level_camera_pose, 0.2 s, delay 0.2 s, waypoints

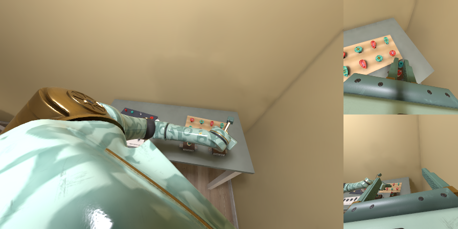R 435 242 -40, 7 7 99, 100 -1 -7, 110. L 286 530 298, 56 69 45, 63 0 -78, 14. Base. Head 45 50. Camera 686, 0 77 64, 100 0 0
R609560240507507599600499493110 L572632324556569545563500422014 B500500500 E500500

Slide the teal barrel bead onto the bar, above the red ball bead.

L572634324557569544561500421000 B500499500 E499500
